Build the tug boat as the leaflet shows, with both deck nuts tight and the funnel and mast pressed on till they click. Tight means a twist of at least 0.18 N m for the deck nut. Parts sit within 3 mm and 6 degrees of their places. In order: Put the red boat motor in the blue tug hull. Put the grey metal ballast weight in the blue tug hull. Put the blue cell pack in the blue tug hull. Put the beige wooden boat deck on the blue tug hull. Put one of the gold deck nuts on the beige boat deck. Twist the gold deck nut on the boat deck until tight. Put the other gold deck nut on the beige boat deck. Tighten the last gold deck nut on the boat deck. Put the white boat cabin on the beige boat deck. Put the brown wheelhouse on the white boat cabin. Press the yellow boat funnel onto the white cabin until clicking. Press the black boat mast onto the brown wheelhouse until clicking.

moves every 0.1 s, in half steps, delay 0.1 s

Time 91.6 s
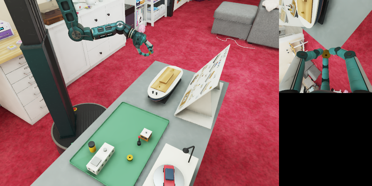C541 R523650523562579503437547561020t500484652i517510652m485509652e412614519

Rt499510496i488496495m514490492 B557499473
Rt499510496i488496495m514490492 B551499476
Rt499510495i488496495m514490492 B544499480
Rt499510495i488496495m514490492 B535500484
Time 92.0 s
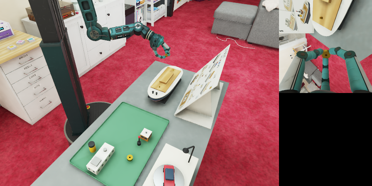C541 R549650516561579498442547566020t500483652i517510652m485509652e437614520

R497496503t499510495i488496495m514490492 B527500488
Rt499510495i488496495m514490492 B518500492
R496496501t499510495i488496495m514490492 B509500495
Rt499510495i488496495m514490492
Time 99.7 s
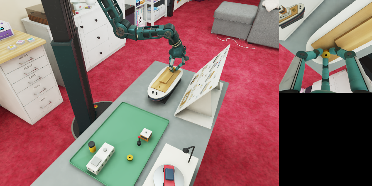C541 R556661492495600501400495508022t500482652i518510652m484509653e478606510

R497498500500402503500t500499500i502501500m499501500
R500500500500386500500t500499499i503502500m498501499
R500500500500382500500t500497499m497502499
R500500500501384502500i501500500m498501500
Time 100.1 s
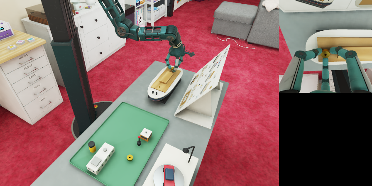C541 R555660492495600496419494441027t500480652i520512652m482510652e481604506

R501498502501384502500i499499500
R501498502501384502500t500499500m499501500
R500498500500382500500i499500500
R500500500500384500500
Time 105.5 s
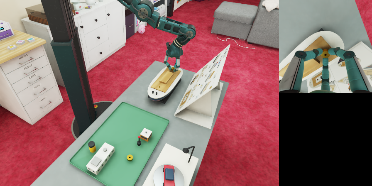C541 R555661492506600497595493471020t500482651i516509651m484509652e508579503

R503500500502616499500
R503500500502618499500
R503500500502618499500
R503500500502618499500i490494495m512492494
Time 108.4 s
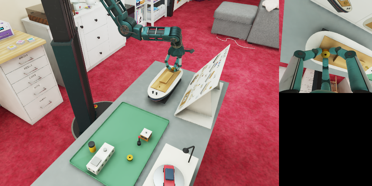C541 R555660492497600493452492413027t500479652i519511652m481511652e487599503

R500500500501384502500
R500500500500384500500t500499500i501501500
R498498501500384500500t500499501m499500501
R498498501501384502500
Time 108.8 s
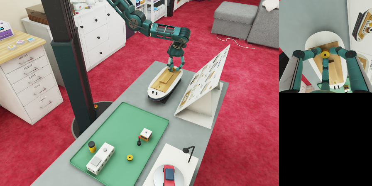C541 R556661492503600493534492406029t500477652i520511652m480511652e499589500

R500498500501384502500
R500498500500384500500
R500500500500384500500
R500500500498384501500
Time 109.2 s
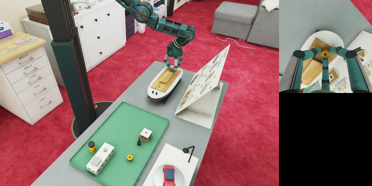C541 R556660492507600498593493464031t500477653i520512652m479512653e507580503

R501498502497384500500
R501500502499384498500
R500502500499384498500
R500502500499384498500
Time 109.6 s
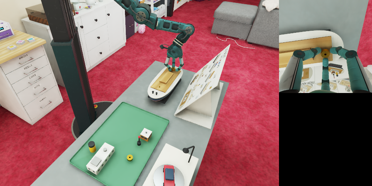C541 R556660492506600504588493547031t500477653i520512652m480512653e504585509

R500500500500382500500
R501500502498384501500
R500500500499384498500
R500502500499384498500
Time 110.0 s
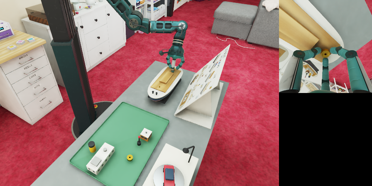C541 R556660492501600507522493597031t500477653i520512652m480512653e494596513

R500500500499384498500
R498500501500384500500
R498502501502384499500
R500502500502386499500
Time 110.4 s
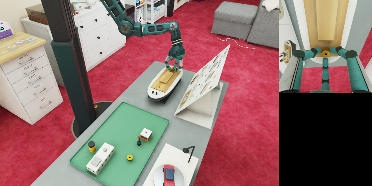C541 R556660492495600505441493581031t500477653i520512652m480512653e483603513

R500500497500418497500
R500500497500464497500
hold
hold
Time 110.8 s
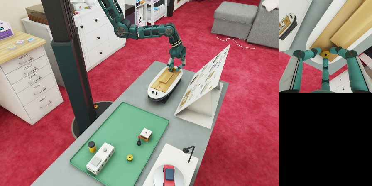C541 R556660492494600502407494535031t500477653i520512652m480512653e478606511

Rt500502500m501499500
Rt500506500i496498501m505497500
hold
Rt500505500i496498500m505497500
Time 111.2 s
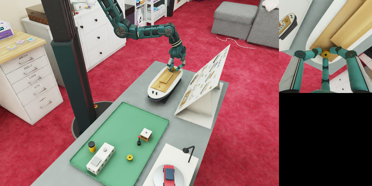C541 R556661492494600502407494535026t500480653i519511653m482511653e478606511

Rt500502499i498499499m502499499
Rt500505497i494497496m506496496
Rt500508496i490494495m510494494
R498500501501534502500i491495496
R498500501501580502500
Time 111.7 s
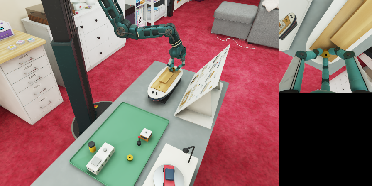C541 R556661492494600503407493537021t500482652i516509652m484509652e478606511

R498500501498610501500t500508496
R498500501498618501500t500509496i491494495m510494495
R498500501498618501500t500510495i489494494m512493494
R498500501498618501500t500511495i488493494m513492493
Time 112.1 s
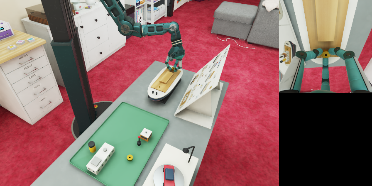C541 R556661492497600507461493592020t500482652i516509652m484509652e484603513

R500498503498618501500i489493494
R500498503500618500500
R500498503500620500500
R500498503501618502500
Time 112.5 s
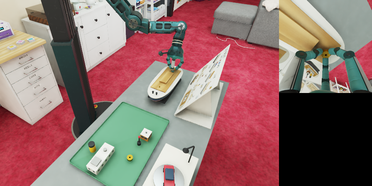C541 R555661492504600506544493590020t500482652i516509652m484509652e495595513

R503498503501618502500
R503498503501618502500
R503498503501618502500
R503498503501618502500
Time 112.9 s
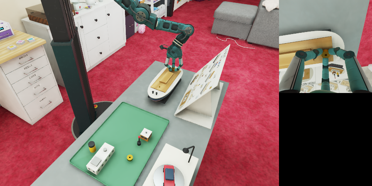C541 R555661492507600501597493525020t500482652i516509652m485509652e505584508

R504498502502618499500
R504498502502620499500
R503498500502620499500
R503498500502618499500
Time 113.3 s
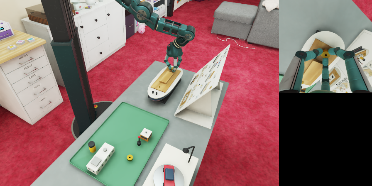C541 R555661492505600495582493443020t500482652i516509652m484509652e507580502

R504498499502618499500
R504500499502618499500
R504500499500618497500
R503498497500618497500
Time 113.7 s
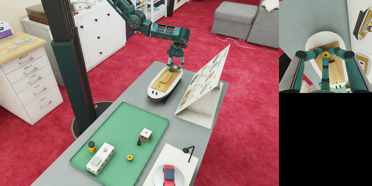C541 R555661493499600493510493401020t500482652i516509652m484509652e497590500

R502498499500620497500
R502500499500620497500
R500500497500618497500i490493494m512492493
R500498497499618498500i490493494m512492493
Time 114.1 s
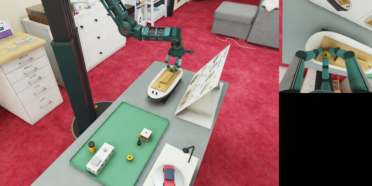C541 R556661493494600495431493428020t500482652i516509652m484509652e485600504

R500500497499618498500i490493494m512492493
R499500498499616498500i490493495m512492494
R499498498499582498500i490493495m512492493
R500498500499536498500i490493495m512492493
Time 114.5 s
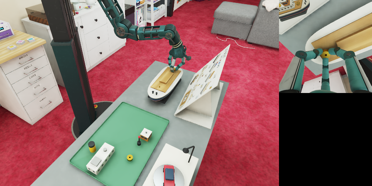C541 R556661492493600501400493503020t500482652i516509652m484509652e479605509

Ri490492494m512491493
Rt500509496i492494496m509493495
Rt500508497i494495497m508494496
Ri494495497m508494496
Ri494494497m508494496
R497498500i493494497m508494496
Ri493494497m508494496
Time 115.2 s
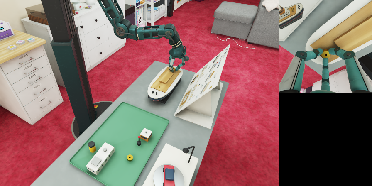C541 R556661492494600501401494511021t500482652i516509652m484509652e478605510

Ri493494496m508493495
Rt500509495i492493495m510492494
Rt500511495i490492495m511492494
Rt500507497i494495497m508494496
R498496501500494500500t500502499i499499499m502499499
R498496501500476500500t500499500i501500500m499500500
R497498500500436500500t500499500i501501500m498501500
R497498500500402500500t500498500i501501500m498501500
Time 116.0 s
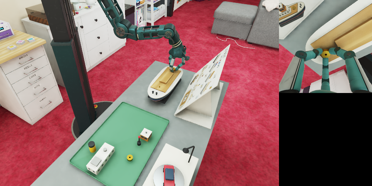C541 R556661493493600500400493503022t500481652i518510652m484509652e478605510

R500498500500386500500t500498500i502501500m498501500
R502500499500384500500t500497500i503502500m498501500
R502500499502384499500i502501500
R500500500503384500500
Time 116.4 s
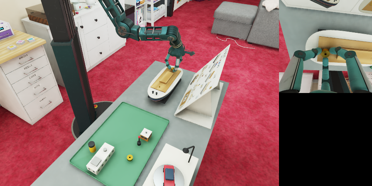C541 R555661492495600495427493432028t500478653i519511652m481511652e483602505

R500500500501384502500m499501500
R500498500500384500500
R500498500500384500500
R500500500501384502500
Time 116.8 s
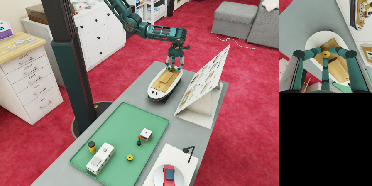C541 R555661492501600493503493400030t500477653i520512652m480511652e494594501

R501500502501384502500
R501498502501386502500
R500498500500384500500
R500498500498384501500
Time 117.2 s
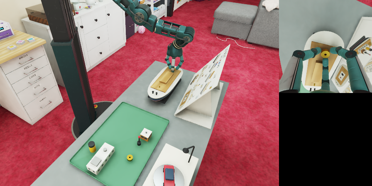C541 R555661492505600496577494437031t500477653i520512652m480512652e506581501

R498500501498384501500
R501498502500384500500
R500500500500384500500
R501500502497384500500
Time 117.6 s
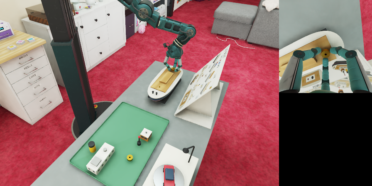C541 R555660492506600502598494517031t500477653i520512652m480512652e508580506

R501502502497384500500
R500502500499384498500
R500500500500384500500
R498500501499384498500
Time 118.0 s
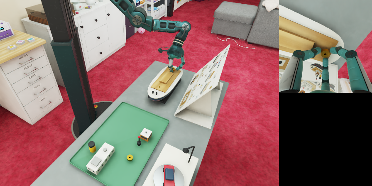C541 R556660492503600505552494585031t500477653i520512652m480512652e498592512

R500500500499384498500
R498502501499384498500
R500500500499384498500
R498502501500384500500
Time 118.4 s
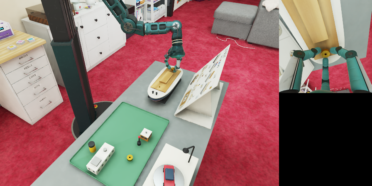C541 R556660492498600505470494595031t500477653i520512652m480512652e486602514

R500502500502384499500
R500502500500398497500
R502500499500440497500
hold
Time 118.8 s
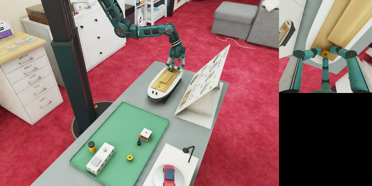C541 R555661492495600502410495543031t500477653i520512652m480512652e478606512

hold
hold
hold
hold
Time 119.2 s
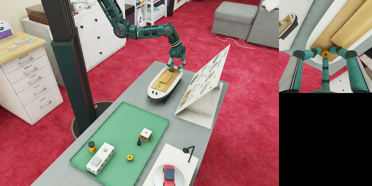C541 R556661492495600502406495535031t500477653i520512652m480512652e477606512

R497502500
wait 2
Rt500502500i499500500
Rt500505500i496498500m504498500
Rt500505500
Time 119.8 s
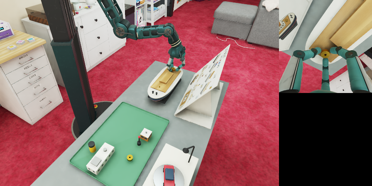C541 R555661492495600502406495535030t500477653i520512652m480512652e477606512

Rt500505500i496498500m504498500
Rt500501500i498499500
Rt500504498i495497498m504498498
Rt500507496i491495495m508496496
Rt500509496i490494495m509495495
hold
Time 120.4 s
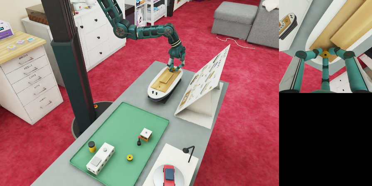C541 R555661492495600502406495535021t500481652i516509652m484509652e477606512

R500500500500532500500
R498500501500576500500
R498500501500606500500t500507497i492495496
R500500500500616500500t500509496i491494495m509495496
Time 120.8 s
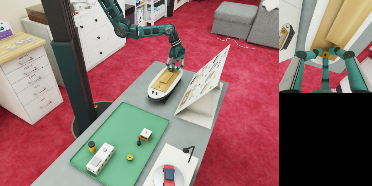C541 R555661492496600504425495566021t500481652i516509652m484509651e478606513

R500500500498618501500t500510495i489494494m510494495
R500500500498618501500t500511495i488493493m511493494
R500500500498618501500i488493494
R501498502501616502500
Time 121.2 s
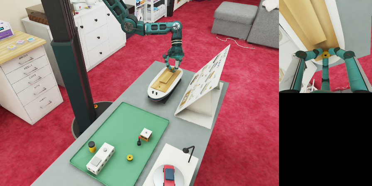C541 R555661492501600505501495600020t500482652i516509652m484509651e488600514

R501498502501618502500
R501498502501618502500
R501498502501618502500
R500498500501618502500
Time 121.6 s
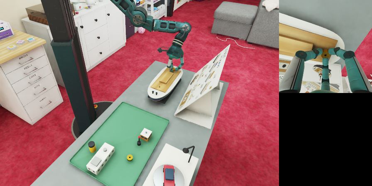C541 R555661492505600503576494565020t500482652i516509652m484509651e501589512

R500498500501618502500
R500498500503618500500
R500498500503618500500
R500498500503618500500
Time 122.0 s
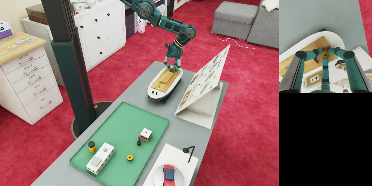C541 R555661492505600498599494484020t500482652i516509652m484509651e510577505

R500498500502618499500
R500498500502618499500
R500498500502618499500
R500500500503618497500
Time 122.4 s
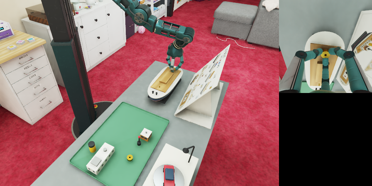C541 R555661492502600494552494415020t500482652i516509652m484509651e504583500

R500500500502618496500
R500498500500620497500
R500498500502620499500
R500500500500618497500
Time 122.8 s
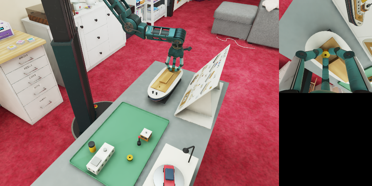C541 R555661492497600494469494405020t500482652i516509652m484509651e491596501

R499500498500618497500
R499498498500618497500
R500498500499616498500
R500500500499614498500
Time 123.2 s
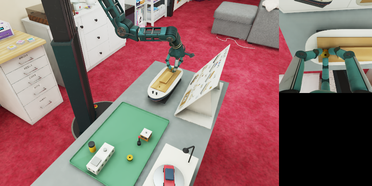C541 R555661492494600499408494461020t500482652i516509652m484509651e481604506

R500498500497588497500
R500498500497546497500
hold
Rt500509496i490494494m509494495
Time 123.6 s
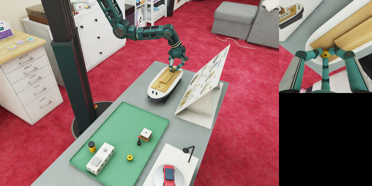C541 R555661492495600501401495512020t500482652i516509652m484509651e477606510

Rt500507497i492495496m507495497
Rm507495497
hold
R501496502m507495496
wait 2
R501496502500494500500t500505498i493496497m505496497
R501498502500482500500t500502499i498499499m502499499
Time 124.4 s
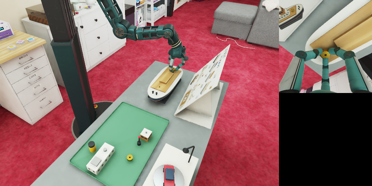C541 R555661492495600500401495511021t500482652i516509652m484509652e477606510

R500498500500446500500t500499500i501500500m499500500
R498498501501412502500m499501500
R498500501501394502500t500498500i502501500m498501500
R500500500500390500500t500498500i502501500m498501500
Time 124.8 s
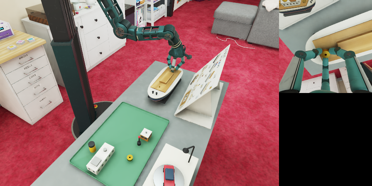C541 R555661493495600498403495475024t500480652i518510652m483510652e478605508

R502500499502388499500t500497500i502501500m498501500
R502500499502390499500t500498500
R500500500500390500500
R500498500500390500500t500499500m499501500
